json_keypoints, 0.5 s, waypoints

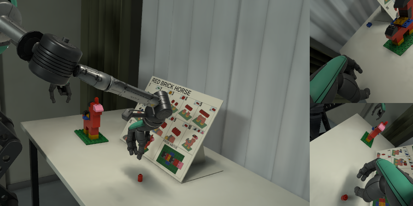R 445 -334 84, 0 1 -100, -3 100 1, 21, tips 15 29 124, 23 65 125, 6 65 126, -10 40 66, -22 39 60. L 351 274 107, 0 0 -100, -98 19 0, 28, tips 15 -17 124, 15 -77 125, 7 -44 74, -10 -40 66, -21 -39 60. Camera -11 -1219 537, 48 83 -27, 87 -49 6
{"right": {"points": [445.1, -335.4, 203.7, 445.2, -354.3, 83.4, 443.9, -313.3, 84.0], "thumb": [14.8, 28.8, 124.3], "index": [23.4, 64.9, 125.1], "middle": [6.3, 64.8, 125.6], "ring": [-9.7, 40.4, 65.9], "little": [-21.6, 39.2, 59.7]}, "left": {"points": [351.6, 274.1, 226.8, 327.5, 278.5, 106.9, 374.8, 269.5, 106.7], "thumb": [14.7, -16.9, 124.0], "index": [14.7, -76.6, 125.4], "middle": [6.6, -43.5, 73.6], "ring": [-10.2, -39.9, 65.9], "little": [-21.2, -38.9, 59.8]}}

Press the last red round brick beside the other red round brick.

{"right": {"points": [447.6, -370.6, 173.7, 448.0, -389.7, 53.6, 446.8, -349.8, 53.8], "thumb": [15.1, 28.4, 124.3], "index": [23.3, 65.5, 125.5], "middle": [6.3, 63.9, 124.8], "ring": [-9.6, 40.4, 65.7], "little": [-20.7, 39.4, 59.7]}, "left": {"points": [351.8, 273.4, 226.7, 327.7, 277.8, 106.8, 374.9, 268.8, 106.6], "thumb": [14.7, -17.0, 124.0], "index": [14.7, -77.3, 125.4], "middle": [6.6, -43.5, 73.7], "ring": [-10.3, -40.4, 65.9], "little": [-21.8, -39.6, 59.3]}}
